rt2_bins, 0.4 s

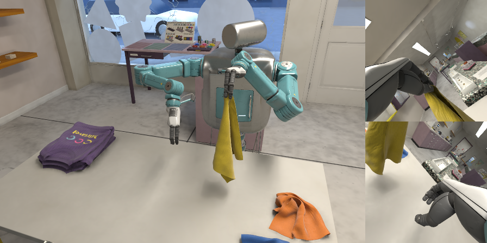R 550 -184 1002, 0 0 -100, 98 21 0, 41, tips 15 19 124, 21 75 125, 4 75 126. L 578 36 1242, 71 -1 -71, -71 0 -71, 0, tips 15 -40 125, 21 -48 125, 4 -47 126. Base. Camera 1457 180 1618, -82 -30 -48, -32 95 -4

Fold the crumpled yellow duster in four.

0 128 128 128 128 128 128 146 128 128 128 128 128 128 128 128 128 127 127 128 113 136 121 255 128 128 128 128 128 128 128 128 128 128 128 128
